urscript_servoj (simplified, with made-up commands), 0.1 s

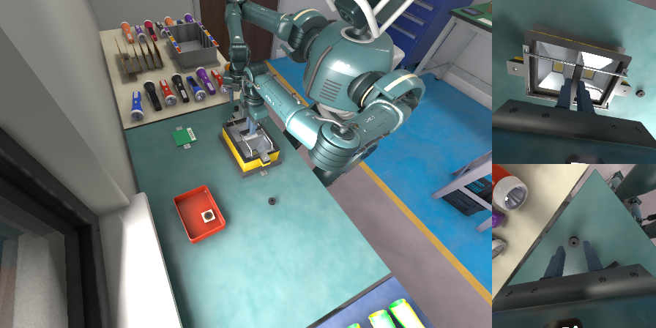R joints 100 63 -105 135 -91 83 -163, 321 -224 50, 0 -1 -100, -81 58 0, 35. L joints 99 17 -92 107 98 -89 89, 374 4 110, 0 0 -100, 0 100 0, 12. Torso joints 251. Base. Camera 677 506 690, -30 -52 -80, -90 44 5
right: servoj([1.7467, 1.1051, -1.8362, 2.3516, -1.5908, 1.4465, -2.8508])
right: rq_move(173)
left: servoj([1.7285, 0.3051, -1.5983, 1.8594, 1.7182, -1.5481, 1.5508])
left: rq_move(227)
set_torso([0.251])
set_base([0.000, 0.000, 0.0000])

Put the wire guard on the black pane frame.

left: servoj([1.7196, 0.3051, -1.6046, 1.8617, 1.7077, -1.5418, 1.5527])
left: rq_move(183)
set_base([0.000, 0.000, 0.0003])
